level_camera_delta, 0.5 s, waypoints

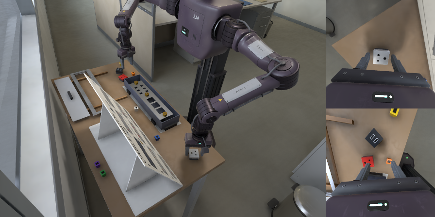R -197 737 1195, 0 100 1, 68 0 73, 62. L 195 798 552, 0 100 0, -100 0 -1, 62. Base. Camera 830, 4 69 73, 100 -6 0

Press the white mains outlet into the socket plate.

R500500500500500500500 L499500501500500500460 B500500500
